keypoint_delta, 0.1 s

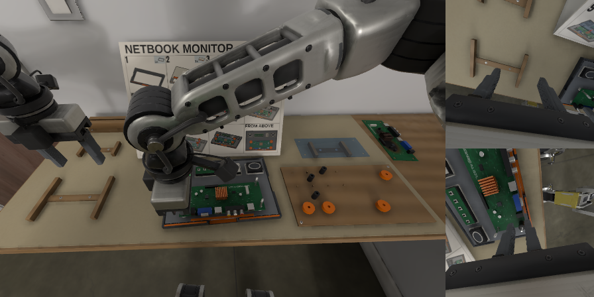R -76 335 162, 0 100 0, 6 0 -100, 19. L -305 291 240, 0 100 0, 100 0 8, 70. Base. Head 4 47. Camera 1255, 0 73 68, 100 0 0

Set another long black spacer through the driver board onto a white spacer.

R542494506503499500496499500 L500500500 B500500500
